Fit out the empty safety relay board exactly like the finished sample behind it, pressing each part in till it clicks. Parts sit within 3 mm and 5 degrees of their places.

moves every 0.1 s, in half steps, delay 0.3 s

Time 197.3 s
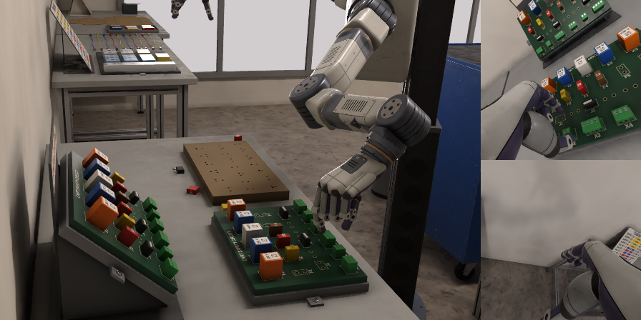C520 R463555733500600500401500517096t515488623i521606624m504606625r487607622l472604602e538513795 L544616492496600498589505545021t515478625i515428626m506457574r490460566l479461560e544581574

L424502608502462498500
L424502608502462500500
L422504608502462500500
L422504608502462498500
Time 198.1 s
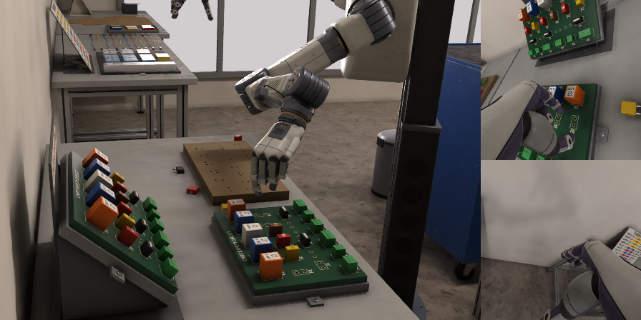C520 R463555733500600500401500517096t515488623i521606624m504606625r487607622l472604602e538513795 L514616534498600497556503583021t515478625i515428626m506457574r490460566l479461560e514589625

L426504608502462498500e555550606
L424504608502462500500e564558583
L424504606502462500500e561554557
L422504608502460500500e557548535
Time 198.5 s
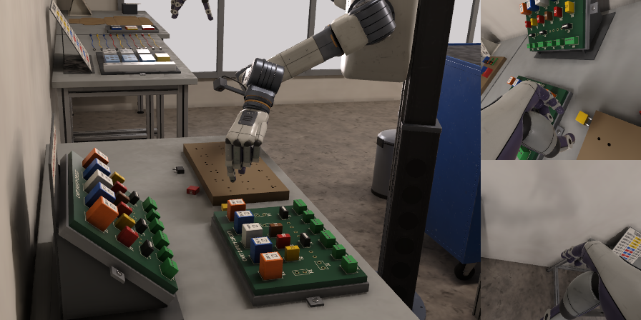C520 R463555733500600500401500517096t515488623i521606624m504606625r487607622l472604602e538513795 L500616554500600498534502594021t515478625i515428626m506457574r490460566l479461560e513588653

L422504608502460500500e546542513
L424506606502460502500e532534498
L428510603502462502500e516524486
L433518593504466502500e506514481
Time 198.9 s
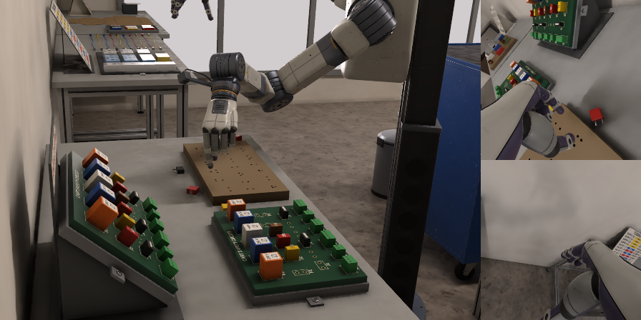C520 R463555733500600500401500517096t515488623i521606624m504606625r487607622l472604602e538513795 L485617575500600498509502600021t515478625i515428626m506457574r490460566l479461560e525599666

L439528582504470500500e499508476
L453538564504476500500e499508474
L469544544502482500500e503514475
L483542524502490502500e507516477
